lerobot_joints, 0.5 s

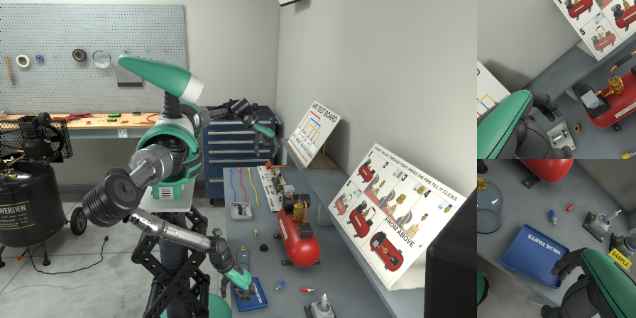R joints 74 110 -123 133 -149 32 -129, 217 -369 49, -21 0 -98, 98 3 -21, 48, tips 15 15 125, 24 79 125, 6 78 125, -10 40 66, -21 39 60. L joints 91 43 -71 134 65 -102 84, 371 69 368, 0 0 -100, -100 -1 0, 47, tips 15 -16 124, 23 -78 126, 7 -78 126, -10 -40 66, -21 -39 60. Torso joints 369. Base. Camera 184 -1119 818, 6 93 -37, 100 -6 0
{"right_j1.pos": 73.6, "right_j2.pos": 109.9, "right_j3.pos": -123.1, "right_j4.pos": 133.0, "right_j5.pos": -149.0, "right_j6.pos": 31.7, "right_j7.pos": -129.4, "right_grip.pos": 50, "right_thumb_x.pos": 15.0, "right_thumb_y.pos": 15.4, "right_thumb_z.pos": 124.5, "right_index_x.pos": 24.0, "right_index_y.pos": 78.6, "right_index_z.pos": 125.0, "right_middle_x.pos": 5.8, "right_middle_y.pos": 78.1, "right_middle_z.pos": 125.3, "right_ring_x.pos": -10.2, "right_ring_y.pos": 40.2, "right_ring_z.pos": 66.0, "right_little_x.pos": -21.0, "right_little_y.pos": 38.9, "right_little_z.pos": 59.6, "left_j1.pos": 91.0, "left_j2.pos": 43.3, "left_j3.pos": -71.3, "left_j4.pos": 134.0, "left_j5.pos": 64.8, "left_j6.pos": -102.4, "left_j7.pos": 83.9, "left_grip.pos": 49, "left_thumb_x.pos": 14.6, "left_thumb_y.pos": -15.6, "left_thumb_z.pos": 124.3, "left_index_x.pos": 23.4, "left_index_y.pos": -77.9, "left_index_z.pos": 125.5, "left_middle_x.pos": 6.5, "left_middle_y.pos": -78.0, "left_middle_z.pos": 125.6, "left_ring_x.pos": -9.8, "left_ring_y.pos": -40.1, "left_ring_z.pos": 66.2, "left_little_x.pos": -21.0, "left_little_y.pos": -39.1, "left_little_z.pos": 59.8, "t1.pos": 368.6, "forward.pos": 0.0, "left.pos": 0.0, "turn_left.pos": 0.0}

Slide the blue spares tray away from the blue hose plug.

{"right_j1.pos": 73.8, "right_j2.pos": 111.5, "right_j3.pos": -107.8, "right_j4.pos": 135.4, "right_j5.pos": -127.4, "right_j6.pos": 40.3, "right_j7.pos": -143.2, "right_grip.pos": 50, "right_thumb_x.pos": 15.0, "right_thumb_y.pos": 15.4, "right_thumb_z.pos": 124.5, "right_index_x.pos": 24.0, "right_index_y.pos": 78.6, "right_index_z.pos": 125.0, "right_middle_x.pos": 5.9, "right_middle_y.pos": 78.0, "right_middle_z.pos": 125.3, "right_ring_x.pos": -10.2, "right_ring_y.pos": 40.2, "right_ring_z.pos": 66.2, "right_little_x.pos": -21.5, "right_little_y.pos": 39.1, "right_little_z.pos": 59.4, "left_j1.pos": 91.2, "left_j2.pos": 43.2, "left_j3.pos": -71.2, "left_j4.pos": 133.9, "left_j5.pos": 65.0, "left_j6.pos": -102.5, "left_j7.pos": 83.8, "left_grip.pos": 49, "left_thumb_x.pos": 14.7, "left_thumb_y.pos": -15.5, "left_thumb_z.pos": 124.3, "left_index_x.pos": 23.4, "left_index_y.pos": -77.9, "left_index_z.pos": 125.5, "left_middle_x.pos": 6.5, "left_middle_y.pos": -77.9, "left_middle_z.pos": 125.5, "left_ring_x.pos": -9.8, "left_ring_y.pos": -40.1, "left_ring_z.pos": 66.2, "left_little_x.pos": -20.8, "left_little_y.pos": -39.1, "left_little_z.pos": 60.0, "t1.pos": 367.4, "forward.pos": -0.1, "left.pos": 0.0, "turn_left.pos": 0.0}
